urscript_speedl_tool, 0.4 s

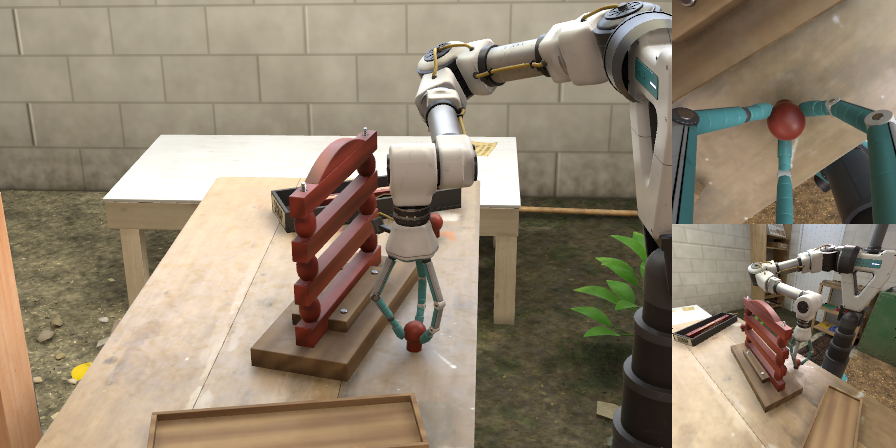R 98 858 1569, 0 100 0, 98 0 18, 30, tips 0 -19 198, 19 13 199, -20 12 199. Base. Camera 1612, -1 39 92, 100 4 0

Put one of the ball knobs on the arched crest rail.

speedl(in_tool([0.001, -0.001, -0.029, 0.00, 0.00, -0.02]), a=5)
rq_move(196)
set_thumb([0.000, 0.000, 0.000])
set_index([0.000, 0.000, 0.000])
set_middle([0.000, 0.000, 0.000])
set_base([0.000, 0.000, 0.000])
